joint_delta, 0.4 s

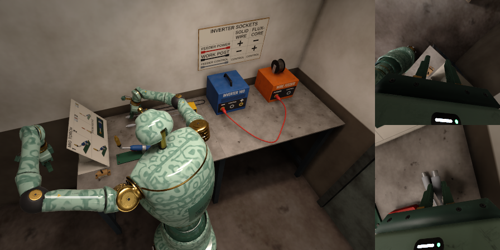R joints 90 29 -79 58 -112 80 -52, 690 -190 892, 24 34 -91, 81 -58 0, 21. L joints 148 53 -123 89 -119 129 -108, 501 395 1121, -1 18 -98, 100 -1 -1, 37. Torso joints 259. Base. Camera -390 341 2020, 47 -48 -74, -74 -67 -3

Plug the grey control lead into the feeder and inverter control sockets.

R543666523824405584795479 L500500500500500500500500 B500500500
